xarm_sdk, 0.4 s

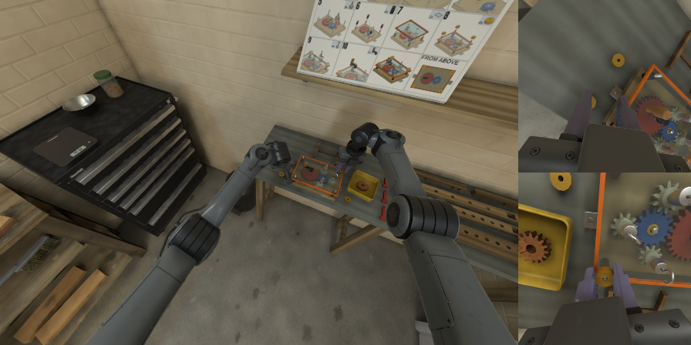R 684 -376 66, 0 0 -100, 16 99 0, 24. L 696 -113 85, 45 -22 -86, 1 -97 26, 35. Base. Head 0 56. Camera 231 0 708, 56 0 -83, 0 -100 0
right.set_servo_cartesian([683.8, -376.5, 65.9, -179.9, 0.0, 171.1])
right.set_gripper_position(217)
left.set_servo_cartesian([696.4, -113.4, 84.5, 163.5, -25.6, 8.1])
left.set_gripper_position(314)
base.move(0.0, 0.0, 0.0)
head.move(-0.1, 56.0)

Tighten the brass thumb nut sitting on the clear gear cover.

right.set_servo_cartesian([684.8, -375.5, 66.8, -179.8, 0.0, 116.7])
right.set_gripper_position(133)
left.set_servo_cartesian([696.5, -113.2, 84.6, 163.5, -25.6, 8.1])
base.move(-0.1, 0.0, 0.0)
